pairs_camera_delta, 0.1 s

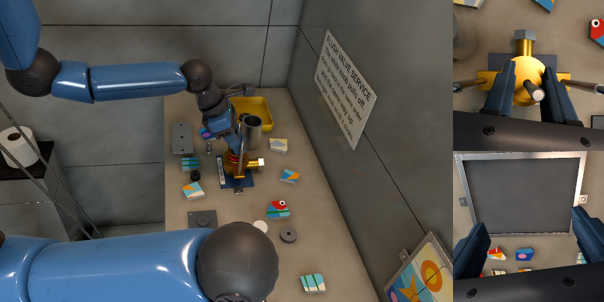R -3 265 482, -6 72 69, -29 -68 68, 94. L 32 -18 917, 44 65 62, -1 69 -72, 31. Base. Camera 722, 6 -72 -69

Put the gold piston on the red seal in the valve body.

R: position x=+0 y=+0 z=+0 | L: position x=-1 y=+4 z=+5 rotation rx=+0.0 ry=+0.0 rz=+0.0 grip=+12 | base forward=+0 left=+0 turn_left=+0.0
